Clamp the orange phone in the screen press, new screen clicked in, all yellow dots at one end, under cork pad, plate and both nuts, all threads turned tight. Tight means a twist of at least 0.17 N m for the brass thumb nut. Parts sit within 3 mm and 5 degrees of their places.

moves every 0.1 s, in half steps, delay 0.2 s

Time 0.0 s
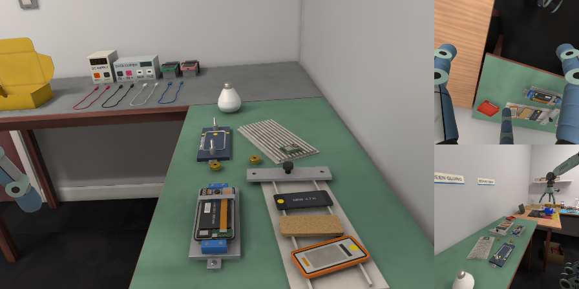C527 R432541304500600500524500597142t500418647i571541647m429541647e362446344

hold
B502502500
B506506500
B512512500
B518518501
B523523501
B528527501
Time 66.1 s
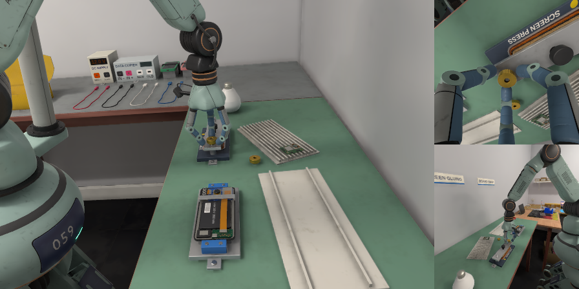C527 R488592441500600500579500562039t500472646i524513646m476513646e443461409

R500500500500398500500t500499501
R500500500500400500500
R500500500500398500500
R500500500500398500500
R500500500500400500500
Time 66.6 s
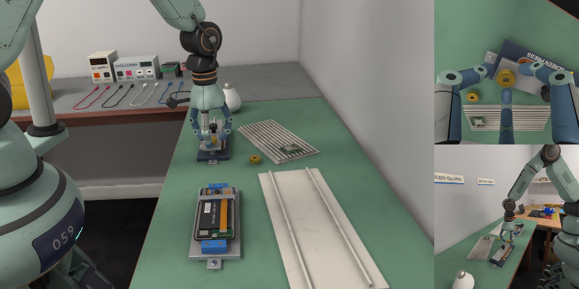C527 R488592441500600500496500600043t500470647i526514646m474515646e443461409

R500500500499400498500
R500500500499400498500
R500500500500400500500
R500500500500400500500
R500500500500400500500
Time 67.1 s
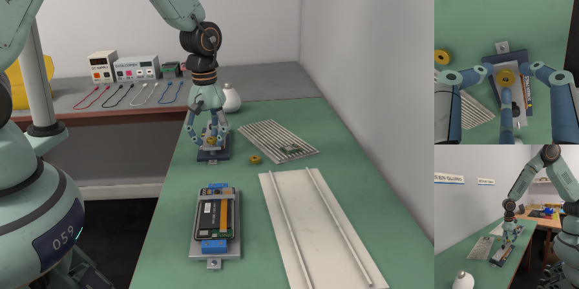C527 R488591441500600500416500555043t500470647i526514646m474515646e443461409

R500500500500398500500
R500500500500400500500
R499500498500406500500
R492500496500440500500
R484500490
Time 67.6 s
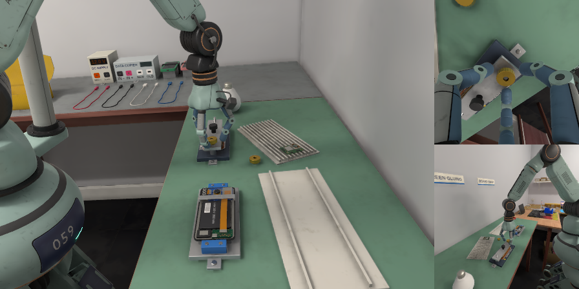C527 R488592441500600500406500466043t500470647i526514646m474515646e443461409

R488500476
R494500465
R488502463t500503499
R476502471t500505498
R467502489
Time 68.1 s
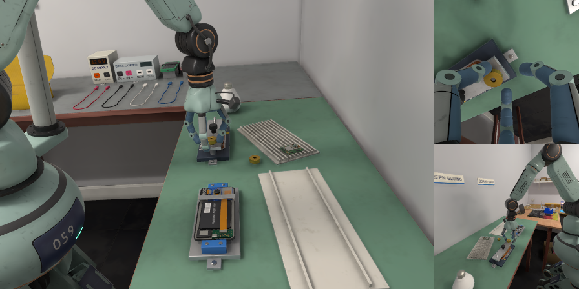C527 R485592435500600500410500457045t500467648i526514646m474515646e441459406

R464500507t500506498
R467500526t500506499
R477500541t500502500
R495500541t500498501
R510502536t500497501
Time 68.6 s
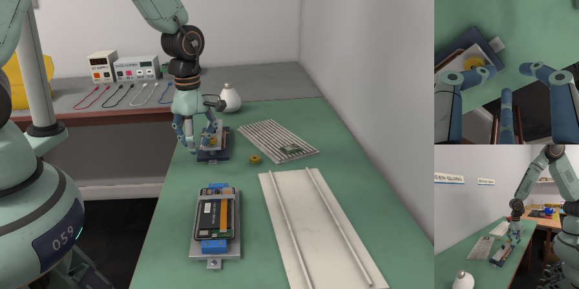C527 R477592437500600500409500458039t500476645i526514646m474515646e438457407

R523502525t500496501
R532500510t500495501
R535500492t500496501
R532500476t500496501
R520500462500500500500t500498501
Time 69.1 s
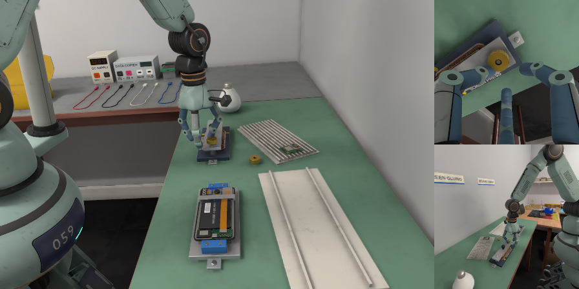C527 R483592442500600500410500457043t500471646i526514646m474515646e441460410

R505502456t500501500
R489502462
R475500474t500504499
R467500489t500505499
R465500506t500506499
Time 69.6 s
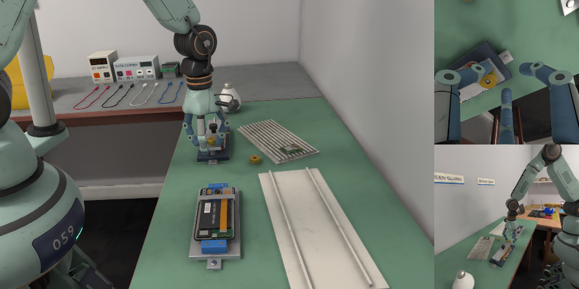C527 R483592433500600500410500457046t500466648i526514646m474515646e440459405

R468500524t500506499
R475500542
R493500545
R509502539t500496501
R523502525t500496501
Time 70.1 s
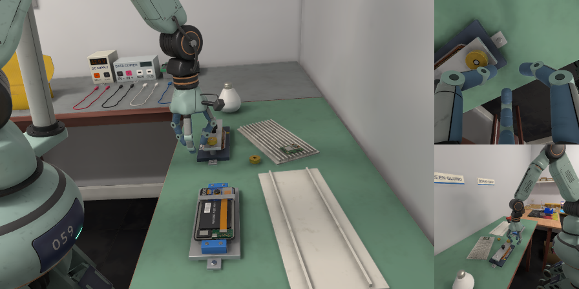C527 R477592439500600500409500458040t500475646i526514646m474515646e438458408

R532500510t500496501
R533500493
R532500476t500495501
R522500464
R506502458
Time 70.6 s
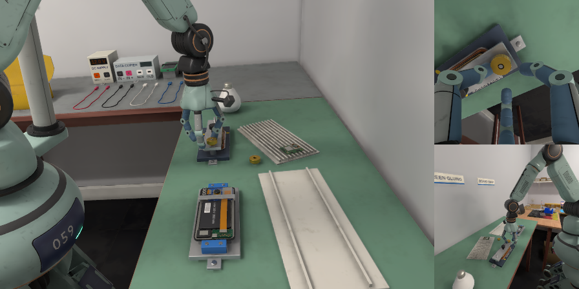C527 R484592441500600500410500457044t500468647i526514646m474515646e442460409

R489502462t500503499
R477500472t500504499
R467500489t500505498
R463500505t500506498
R468500524t500506498
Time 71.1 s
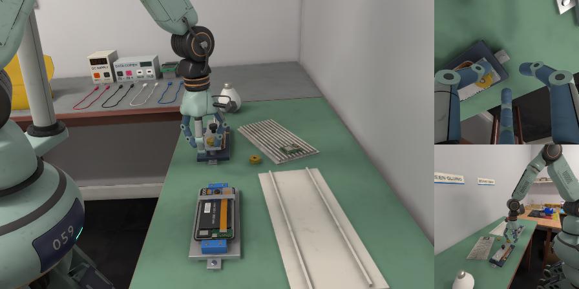C527 R482592433500600500409500458045t500467647i526514646m474515646e440458405

R475500542t500504499
R493500545t500500501
R509502539t500497502
R523500525t500496502
R532500510t500495501
